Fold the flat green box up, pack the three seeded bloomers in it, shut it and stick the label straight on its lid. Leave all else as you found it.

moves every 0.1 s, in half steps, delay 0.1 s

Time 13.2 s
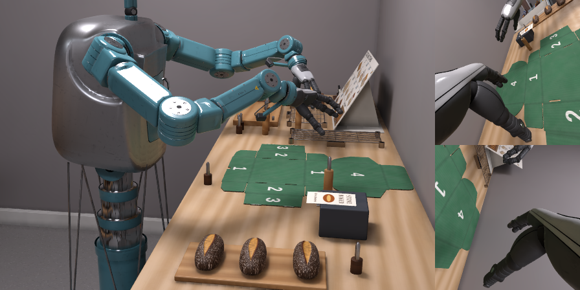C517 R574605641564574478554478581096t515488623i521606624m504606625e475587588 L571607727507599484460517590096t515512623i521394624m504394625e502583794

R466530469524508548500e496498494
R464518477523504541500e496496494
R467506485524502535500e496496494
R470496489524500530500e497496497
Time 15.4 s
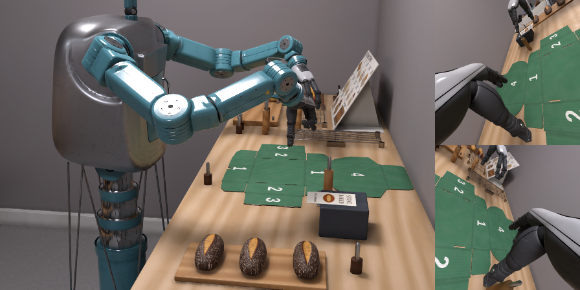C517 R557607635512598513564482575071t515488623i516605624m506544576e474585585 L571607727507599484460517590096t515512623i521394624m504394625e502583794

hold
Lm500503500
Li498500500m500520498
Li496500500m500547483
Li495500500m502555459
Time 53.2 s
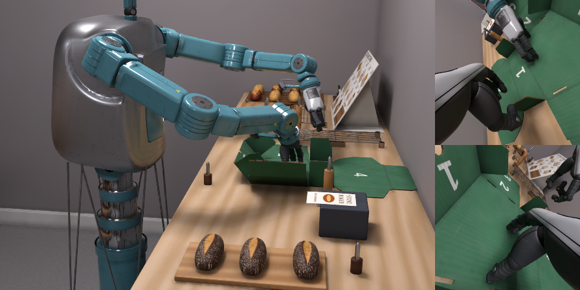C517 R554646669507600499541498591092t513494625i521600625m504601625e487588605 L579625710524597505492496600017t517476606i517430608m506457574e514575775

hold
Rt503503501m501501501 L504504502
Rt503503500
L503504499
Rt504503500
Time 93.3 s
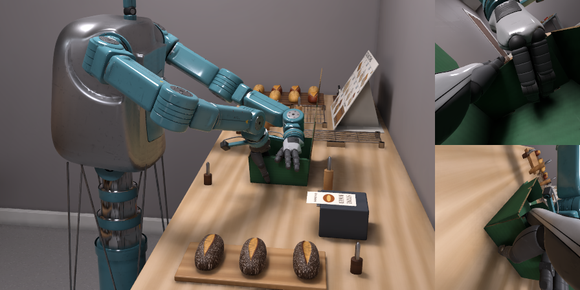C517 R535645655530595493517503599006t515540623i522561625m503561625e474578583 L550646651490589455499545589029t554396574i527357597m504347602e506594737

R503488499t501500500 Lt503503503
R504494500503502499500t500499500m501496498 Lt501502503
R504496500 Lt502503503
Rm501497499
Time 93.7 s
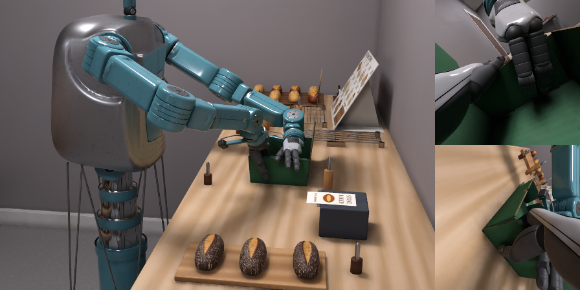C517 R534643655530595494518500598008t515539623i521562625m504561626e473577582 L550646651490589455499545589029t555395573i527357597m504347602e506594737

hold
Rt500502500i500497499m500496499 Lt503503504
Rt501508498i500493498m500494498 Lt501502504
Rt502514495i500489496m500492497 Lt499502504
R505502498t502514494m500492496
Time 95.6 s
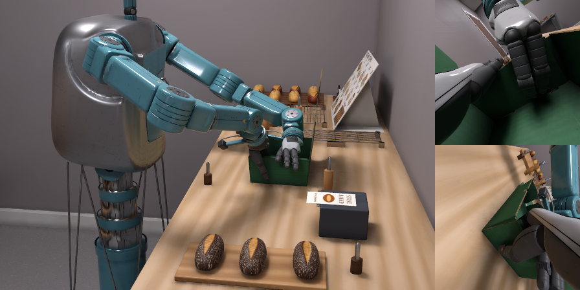C517 R535643655531595495518500598004t516540623i521559624m504559625e473578582 L549645651491589455500545589029t549395576i527357597m504347602e507593741

hold
Ri499493498m500494498 Lt505500498
hold
Rt501513496 Lt504500498
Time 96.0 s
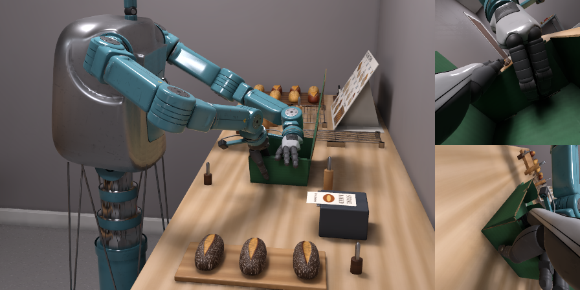C517 R535643655531595495518500598004t516540623i521559625m504559625e473578582 L549644651492588454501547588029t552396576i527357597m504347602e507594742

Lt502500499
Rt500506498i500496499m500497499
R503504499t500500499i501500500m500499500
Rt500499500i500501500m500501500
R502502501t500499500i500502500m500502500
Rt500498500i500502500m500502500
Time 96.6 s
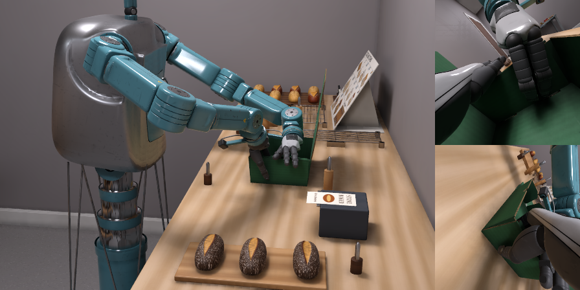C517 R535643655531595494518500598007t515538623i521561625m503561626e473578582 L549644651492588453501547588029t556396575i527357597m504347602e507594742

Rt500498500i500502500m500502500
Ri500502500 Lt501500500
Rt501499499m500501499
Lt501500500
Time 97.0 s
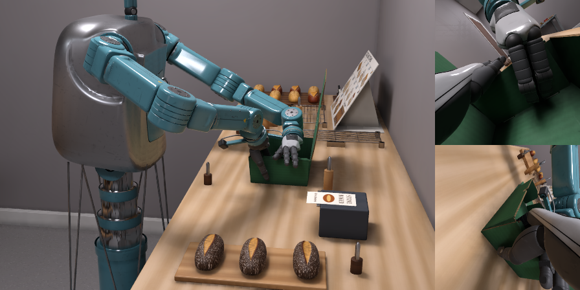C517 R535643655531595494518500598013t515536623i521564625m503563626e473578582 L549644651492588453501547588030t557396575i527357597m504347602e507594742

Lt499500500
Ri499499499
Rt500501500 Lt499500500
Rt499494502i500501500m501501500
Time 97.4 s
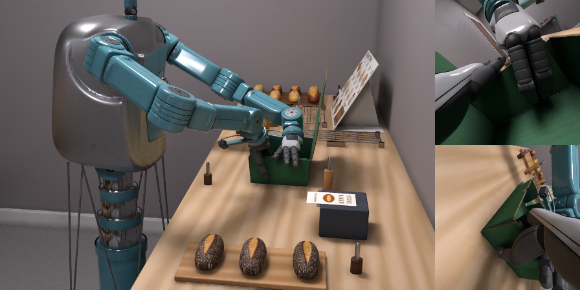C517 R535643655531595494518500598014t516535622i521564625m503564625e473578582 L549644651492588453501547588030t556396574i527357597m504347602e507594742

Rt500498501i500499500m501499500
Rt500504499i500496499m501497499 L502504495497500501500
Rt501509498i500494499m500496499 L503508488494500499500
Rt501508498 L502514490494500499500
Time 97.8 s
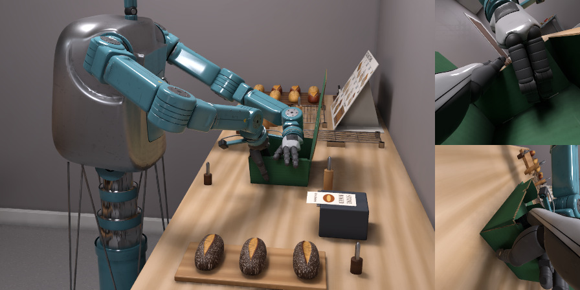C517 R535643655531595494518500598015t515533623i521563624m504563625e473578582 L549644650491587452501548588030t555396574i527357597m504347602e506594739

Rt500505499 L501518498t499499500
R500500500t500503500i500499500 L500522504t499499500
Rt500501500 L501524507t499500501
Rt501500500i500501500m500500501 Lt499500502
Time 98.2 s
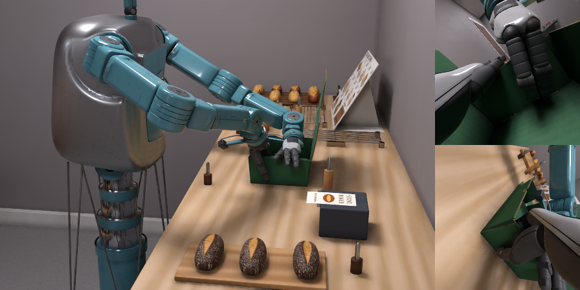C517 R535643655531595494518500598012t515534624i521561624m504561624e473578582 L549645649491586449501551586029t557396573i527357597m504347602e505595737

hold
L503522503t497500503
Rt500499501i500500501 Lt493499504
R502502496 Lt492499504
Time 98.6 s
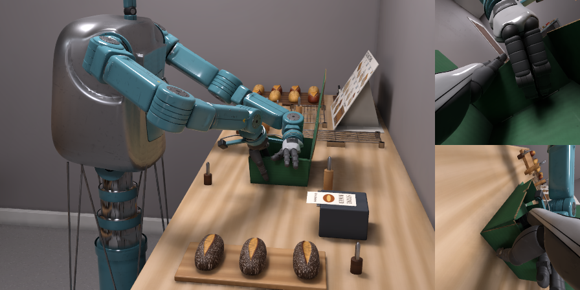C517 R534643655531595494518500598014t515533624i521562624m504562625e473578582 L549645650491586449501551586029t559396572i527357597m504347602e505594737

Lt495500504
hold
Rt500497500i500501500m500502500
Rm500503500
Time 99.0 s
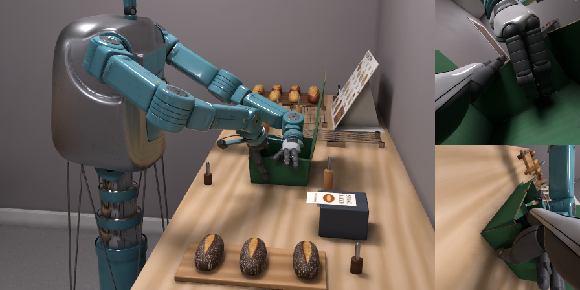C517 R534643655531595494518500598015t515532625i521562626m504562626e473578581 L549645650491586449501551586029t557396574i527357597m504347602e506595737

R504504495 Lt496501503
Ri500501500m500501500 Lt498501503
Lt497501503
Rm500499500
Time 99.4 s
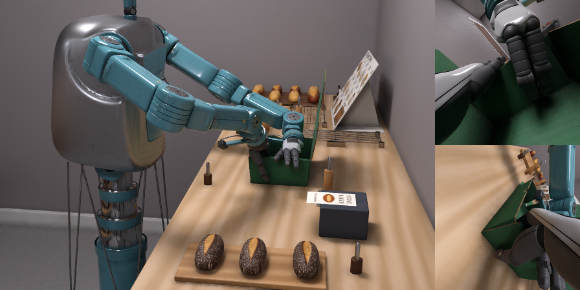C517 R534643655531595494518500598020t515530625i521564626m504565626e473578581 L550645649491586450501551586029t556396574i527357597m504347602e506594736

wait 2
Ri501499500 Lt497501502
R503502497
R502502495i500499499 L501522507t497500502
Rm500499499 Lt500501502e500500500
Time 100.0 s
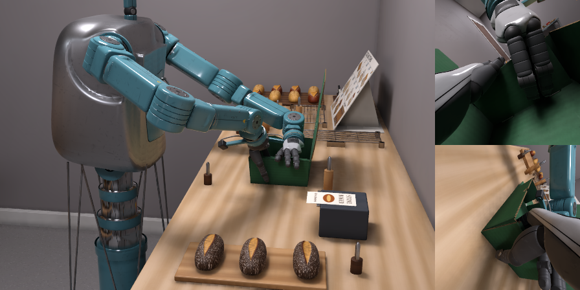C517 R535643654531595494518500598020t515530625i522565626m504565626e473578581 L550645650491586450500550586029t553396574i527357597m504347602e506594736

R501502494i500498499m500499499
Lt498500502
R501502494m500498499 L501522507t499501502
Ri499496500m500497499 Lt498500502
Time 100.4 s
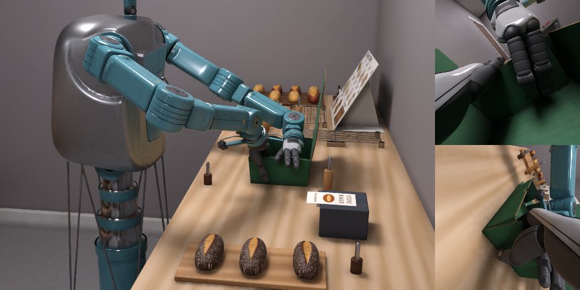C517 R534643654531595495518500598021t515530625i522566625m504566626e472578581 L549645650491586450500550587029t554396574i527357597m504347602e506593737

R501502494 L503522508t499501503
Ri499495499m500496499
R502502495 Lt500501503
R502502495499500502500i500494498m500495498 Lt500501502
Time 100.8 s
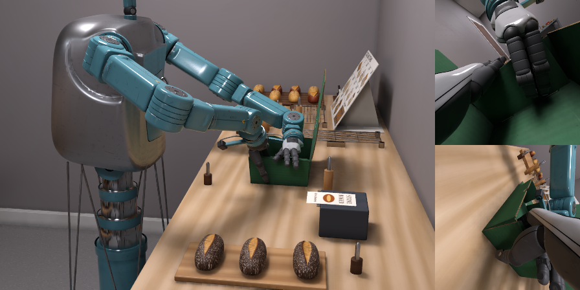C517 R534643654531595495518500598021t515530625i521566626m504566626e472577581 L549645650491586450501550586030t557397575i527357597m504347602e506593737

R502502495 Lt497500502
Rm501495498 L505524509t494500503
R502502496t500504500i500497499m501498499 Lt496500503
R501502498t500505500i500499500m500499500 Lt499502503
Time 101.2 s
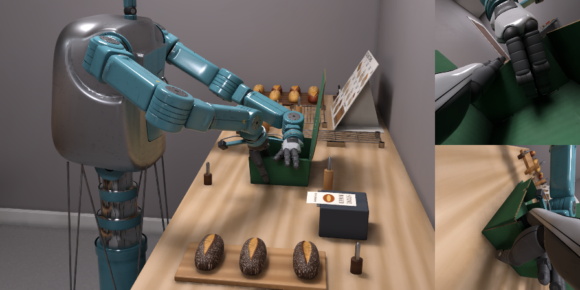C517 R534643654530595495518500598020t515530625i521565625m504565626e472577581 L550645650491586450501550587029t554396574i527357597m504347602e506593737

R502504501t500505500i500499500 Lt500502503
R504504502t500505500i500499500
R504504502t500505500
R502504501t500505500 Lt499501503
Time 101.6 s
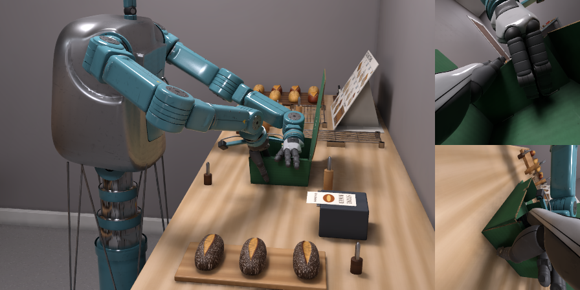C517 R535644654530595494518500598014t515537625i521565626m504565626e473578581 L550645650491586450500550587029t555396574i527357597m504347602e506593737

Rt500503500
R502504501t501506498i500495499m500497499 Lt500501503
R502506501t502513495i500489497m500494498 Lt500501502
Rt503520491i499485495m501492497 Lt500502503
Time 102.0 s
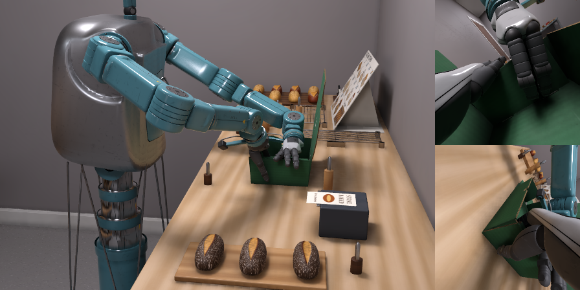C517 R534644654530595494518500598011t515538625i521564625m504564625e473578581 L550645650491586450500550587029t556396574i527357597m504347602e506593737

Ri499487495 Lt500502503
Rt503520492i499487496m501493498
Lt499501502
hold
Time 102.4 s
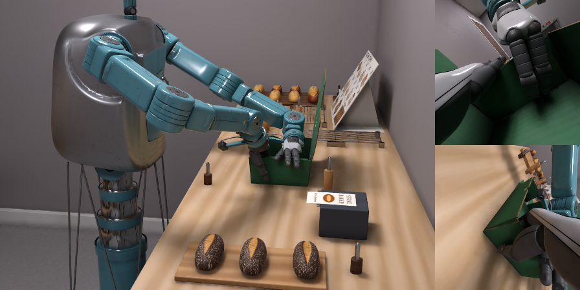C517 R535644654530595494518500598005t515540624i521560625m505561625e473578581 L550645650491586450500550587029t556396575i527357597m504347602e506593737

R502502501
R502504501t502516493i500491497 L501528507499496497500
R503506499t502516494m500496498 L503532508
R503506499t503515494i500492497 L503536508501496498500
R501508498 L503540508
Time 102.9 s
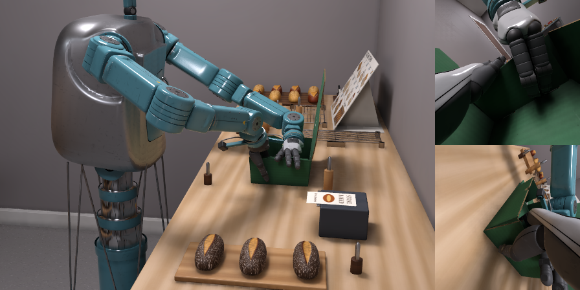C517 R534644654530595494518500598004t515541623i521560625m505561625e473578581 L550646650491586449498551586029t556396574i527357597m504347602e506594737

Rt503514494 L502540510
R503510499 L501542512
L502542514
Rt504513495 Lt497502505
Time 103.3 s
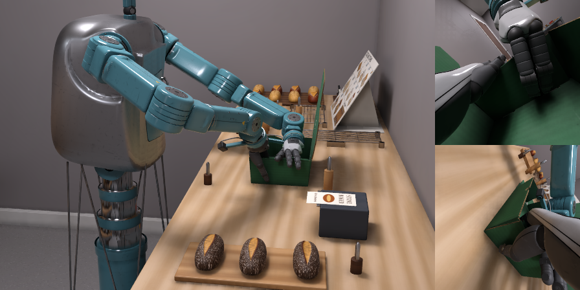C517 R534645654531595494518500598004t514542623i521560625m504562625e472578581 L550646650491586449498551586029t557396573i527357597m504347602e506594736

L502540514t496502505
Lt496502506
Lt496502506
Lt498503506
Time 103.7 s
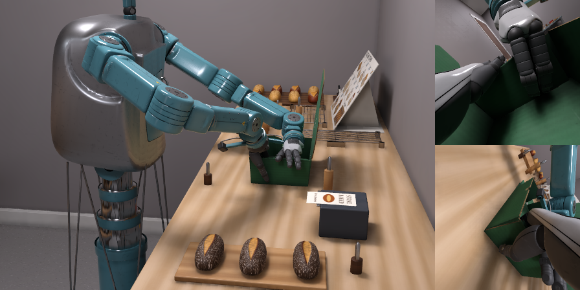C517 R534645654531595494518500598004t514542623i521561625m504562625e472578581 L550646650491586450497550586029t556396573i527357597m504347602e506594737

Rt505517493i499488496m500494498 L502532510t496502506
R503506499t505523490i499485494m500492497 L500506500
L499474497502500495500e516492542
R503504499i499485494 L500444509506496492500e531470571
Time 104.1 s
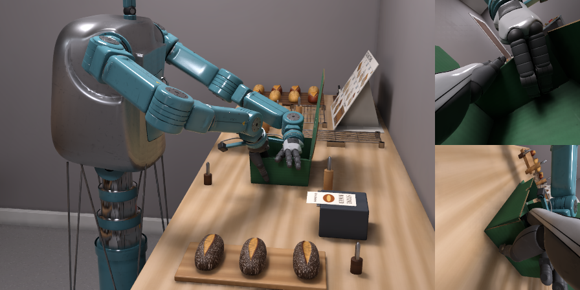C517 R535645654530595494518500598004t515542623i521560625m504561625e472578581 L550645650492587451498549587031t555398577i527357597m504347602e508593741

R500502500t506523489 L497422525511494490500t500499499
Ri499484494 L496414538516492490500t502498496
Rm500492496 L496418538517492492500t503499496
L496450524511494496500
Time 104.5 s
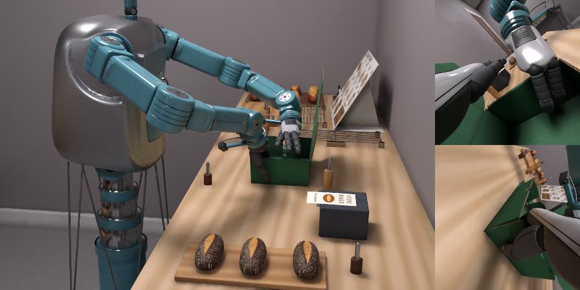C517 R535645654530595494518500598004t515542623i520561625m504561625e472578581 L550629656501592460496540591030t554397576i527357597m504347602e515578758

L499484508
L500500500
hold
hold
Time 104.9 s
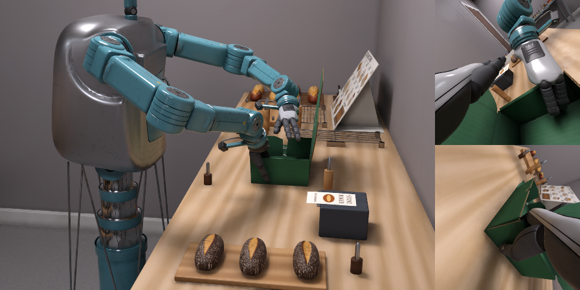C517 R534645654530595494518500598004t515542623i520561625m504562625e472578581 L550624658503593463495537593030t556397575i527357597m504347602e516575760

Lt510507504i498505506m500508507
Lt523532520i494516516m499544524
Lt514562538i491526521m500590509
Lt479585545i491526518m502594470
Lt441586530i494523512m503560450
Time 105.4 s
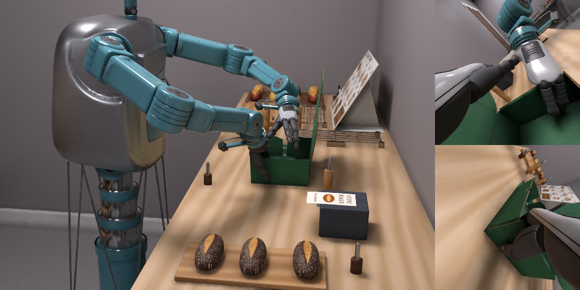C517 R534645654530595494518500598004t515543623i520561625m504562624e472578581 L550624658503593462495538592024t576436602i519376615m504419622e516575760

Lt446563512
Lt469532499
Lt488511497i500502501m500501496
Lt495504499
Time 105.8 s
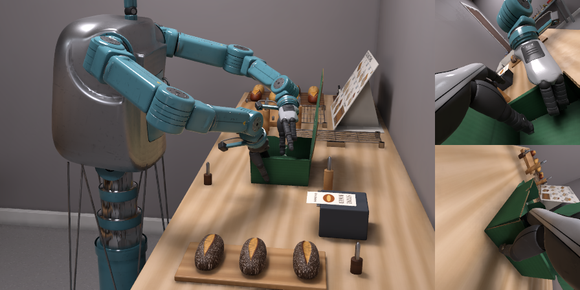C517 R534645654530595494518500598004t515542623i520561625m504562624e472578581 L550625658503593463495537593070t519511624i515394623m506456576e516575760

Rt506522490
L500496511t499494501i500510502
L495484531503500499500t500488502i500512502
R501504494 L491472553506498501500t500487501i500511501e505456553
